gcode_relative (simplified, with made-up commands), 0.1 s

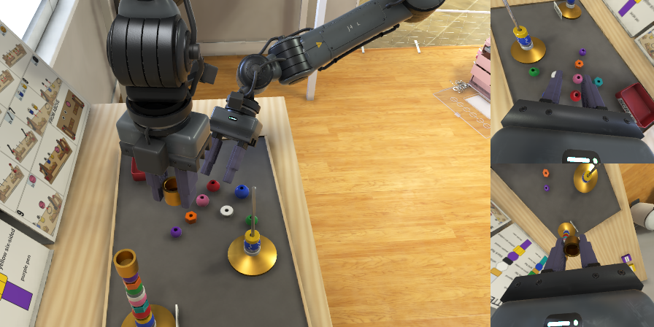R 572 -212 285, 0 0 -100, 67 74 0, 29. L 378 -84 77, 51 -60 -61, -77 -64 0, 38. Base. Camera 973 -292 738, -64 29 -71, 41 91 0

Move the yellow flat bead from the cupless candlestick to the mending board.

T1 G91 G1 X0.0 Y0.0 Z0.0 A0.0 B0.0 C0.0 S0.0
T2 G91 G1 X20.1 Y4.1 Z2.8 A0.0 B0.0 C0.0 S40.9
